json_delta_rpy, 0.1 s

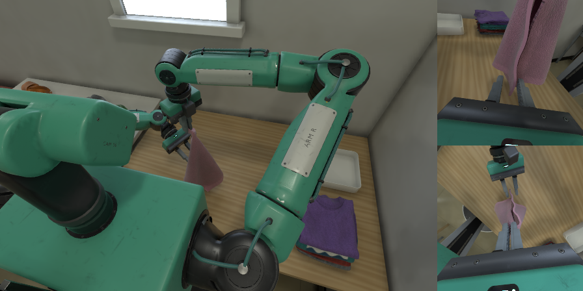R 422 8 357, 0 -1 -100, 86 -51 1, 4. L 457 36 138, -41 -80 -44, -89 45 1, 28. Base. Camera -28 -255 871, 60 22 -77, 28 -96 -5

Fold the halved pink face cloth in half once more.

{"right": {"grip": 0.00}, "left": {"grip": 0.24}}
